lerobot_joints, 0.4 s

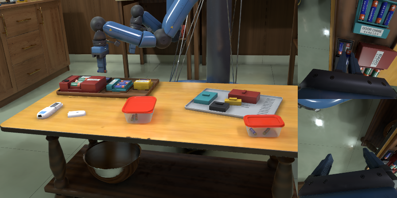R joints -24 -5 134 0 -113 31, 388 -79 102, 25 11 -96, 11 98 14, 94. L joints -5 27 87 0 -112 -26, 589 167 79, 3 0 -100, 51 86 1, 13. Torso joints 298. Base. Camera 712 1750 505, -20 -91 -36, -97 24 -6
{"right_j1.pos": -24.0, "right_j2.pos": -5.0, "right_j3.pos": 133.8, "right_j4.pos": 0.0, "right_j5.pos": -113.2, "right_j6.pos": 31.3, "right_grip.pos": 100, "left_j1.pos": -5.4, "left_j2.pos": 27.4, "left_j3.pos": 86.7, "left_j4.pos": 0.0, "left_j5.pos": -112.4, "left_j6.pos": -25.5, "left_grip.pos": 14, "t1.pos": 297.9, "forward.pos": 0.0, "left.pos": 0.0, "turn_left.pos": 0.0}

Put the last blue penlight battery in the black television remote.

{"right_j1.pos": -23.9, "right_j2.pos": -5.0, "right_j3.pos": 133.8, "right_j4.pos": 0.1, "right_j5.pos": -113.2, "right_j6.pos": 31.2, "right_grip.pos": 100, "left_j1.pos": -5.5, "left_j2.pos": 27.6, "left_j3.pos": 83.0, "left_j4.pos": -0.1, "left_j5.pos": -110.4, "left_j6.pos": -25.5, "left_grip.pos": 0, "t1.pos": 297.9, "forward.pos": 0.1, "left.pos": -0.1, "turn_left.pos": 0.0}
